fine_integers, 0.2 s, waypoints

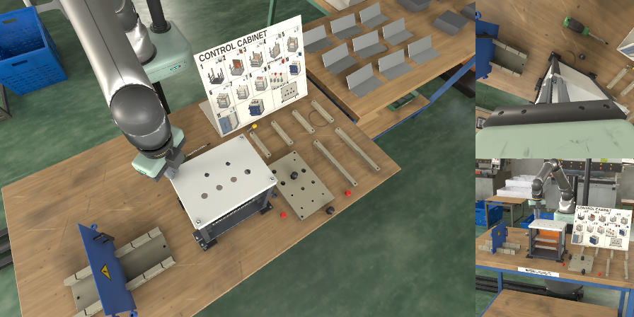R 651 -85 235, 0 0 -100, -54 84 0, 9. Base. Camera 935 -81 750, -40 26 -88, 52 86 2
65141,-8509,23501,-8921,30115,27,942,0,0,0

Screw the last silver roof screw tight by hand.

65087,-8594,23401,-4507,31081,25,35,1,-1,0
